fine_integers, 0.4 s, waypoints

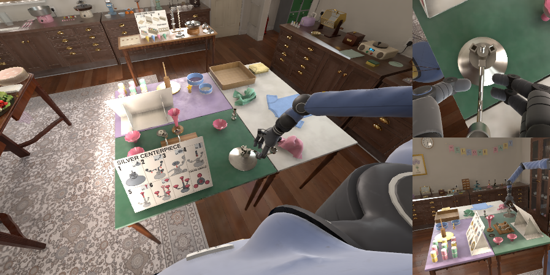R 533 -551 102, 17 30 -94, 82 -58 -3, 38, tips 0 -31 159, 15 30 160, -15 30 161. Base. Head -24 49. Camera 123 -68 892, 60 -25 -76, -41 -91 -2
53278,-55094,10208,-25940,-13367,-4372,3806,0,-3101,15867,1517,2960,16030,-1517,2950,16061,0,0,0,-4175,8551

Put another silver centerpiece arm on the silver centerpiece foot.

57051,-50347,15000,-23930,-17347,-3428,3802,0,-3093,15870,1517,2906,16020,-1517,2962,16052,7,9,11,-4170,8551
